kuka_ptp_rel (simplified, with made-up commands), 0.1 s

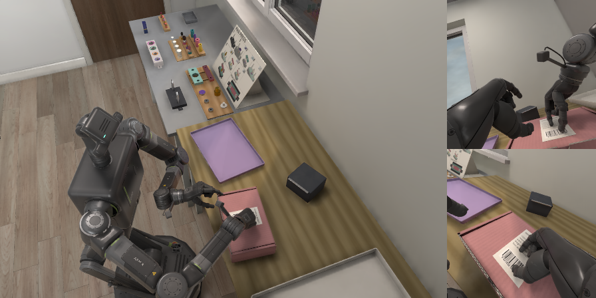R joints 75 34 -87 91 86 -43 21, 490 -12 981, -23 29 -93, 77 64 1, 18, tips 15 24 124, 15 69 125, 6 43 75, -10 40 66, -21 39 60. L joints 29 18 -80 127 -66 -98 85, 388 26 1066, 87 -4 -48, -47 -30 -83, 40, tips 15 -9 124, 15 -84 125, 7 -44 74, -10 -41 66, -22 -39 59. Torso joints 375. Base. Camera 501 -748 2304, -6 65 -76, 100 7 -2

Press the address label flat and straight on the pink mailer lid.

R: PTP_REL {A1 1.20, A2 0.56, A3 1.01, A4 0.32, A5 1.31, A6 -1.64, A7 -0.31}
R: GRIP(36.7)
R: SET_thumb({thumb_x 0.0, thumb_y -4.5, thumb_z 0.0})
R: SET_index({index_x -0.1, index_y 4.9, index_z -0.4})
L: PTP_REL {A1 0.17, A2 -0.28, A3 0.23, A4 0.38, A5 0.16, A6 -0.14, A7 -0.69}
L: GRIP(55.5)
L: SET_thumb({thumb_x 0.0, thumb_y 4.9, thumb_z 0.0})
L: SET_index({index_x 0.0, index_y -5.0, index_z 0.0})
